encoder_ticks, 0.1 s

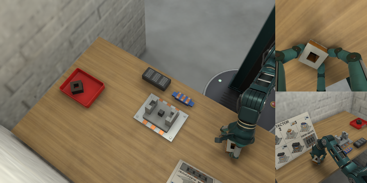R joints 8 21 90 17 -75 155, 558 -34 25, 0 0 -100, -95 -31 0, 49, tips 0 -49 153, 22 13 151, -20 12 150. Torso joints 745. Base. Camera 966 -164 1047, -37 -27 -89, -50 86 -5
2136,2292,3069,2239,1200,3810,49,0,-49,153,22,13,151,-20,12,150,745,0,0,2048

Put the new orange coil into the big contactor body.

2136,2292,3070,2238,1197,3811,34,0,-38,151,12,6,147,-14,8,148,745,0,0,2048
